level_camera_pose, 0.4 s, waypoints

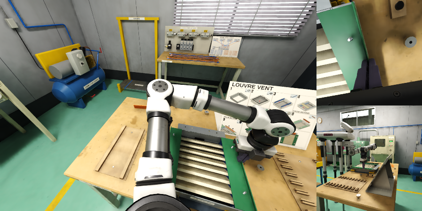R 352 478 231, 0 100 0, 97 0 -25, 3. Base. Head 0 39. Camera 549, 0 63 78, 100 0 0
R588620308500600500597500475003 B500500500 E500500

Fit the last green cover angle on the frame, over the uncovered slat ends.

R588620308500600500597500475014
